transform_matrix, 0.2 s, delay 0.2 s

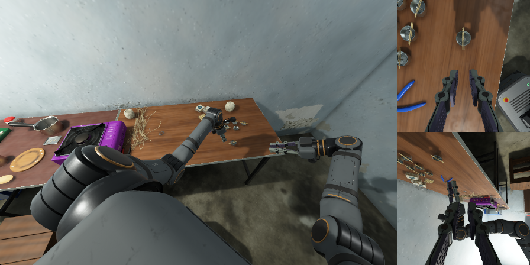R 600 -27 240, -14 81 -57, -98 -21 -6, 14. L 609 231 105, 29 -20 -94, -57 -82 0, 20. Camera 117 47 760, 51 39 -77, 60 -80 0
right matrix: 0.168 -0.975 -0.145 0.600 -0.550 -0.215 0.807 -0.027 -0.818 -0.056 -0.572 0.240; gripper: 0.014
left matrix: 0.767 -0.574 0.286 0.609 -0.539 -0.819 -0.198 0.231 0.348 -0.002 -0.937 0.105; gripper: 0.020

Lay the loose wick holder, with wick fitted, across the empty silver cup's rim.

done
